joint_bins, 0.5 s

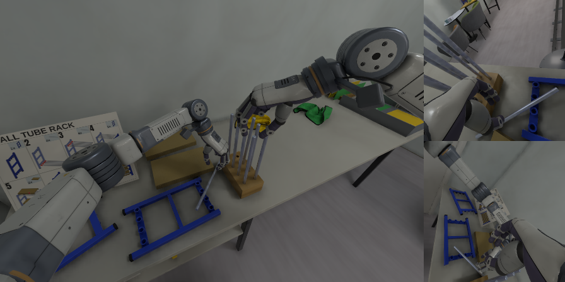R joints 89 55 -62 117 113 -66 -15, 444 -99 389, 9 20 -98, 18 96 22, 26, tips 15 26 124, 24 67 126, 6 68 125, -10 41 66, -22 39 59. L joints 73 11 -72 58 98 -84 -64, 575 -8 124, -6 14 -99, 35 93 11, 28, tips 15 -25 124, 24 -68 126, 6 -68 125, -9 -40 66, -21 -39 60. Torso joints 663. Base. Camera 135 -1 632, 75 0 -66, 0 -100 0

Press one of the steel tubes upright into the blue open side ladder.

128 128 128 128 128 128 128 70 128 128 128 128 128 128 128 128 128 128 128 128 128 128 128 115 128 126 121 121 137 117 75 128 128 128 128 128 128 128 128 128 128 128 128 128 128 128 128 128 128 128
